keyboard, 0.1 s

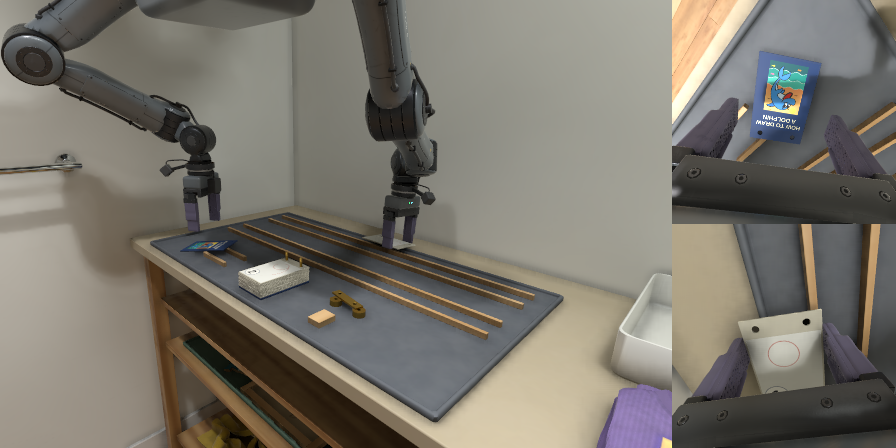R 170 341 1015, -6 100 -6, -71 -9 -70, 79. L -338 291 1008, 0 100 0, 22 0 98, 94. Base. Camera 372, 0 28 96, 100 -1 0

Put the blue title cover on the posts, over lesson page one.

R> r18 w1 i2 l1 x8
